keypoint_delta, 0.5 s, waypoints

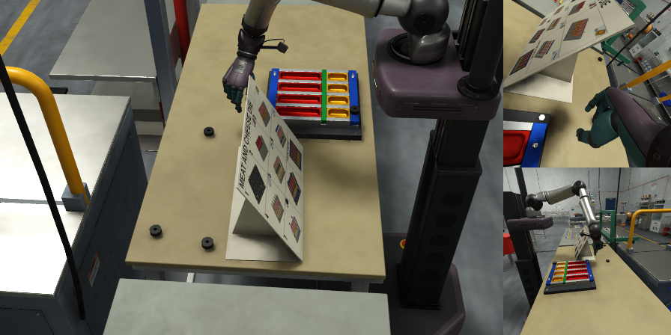R -58 1100 1403, 0 100 0, -48 0 -88, 23, tips 15 20 124, 15 74 125, 6 44 74, -10 40 66, -21 39 60. Base. Camera 2058, -2 70 72, 100 3 0

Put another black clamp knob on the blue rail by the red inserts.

R392530489497500497502500505t500499500i500500500m500500500r500500500l500500500 B500500500
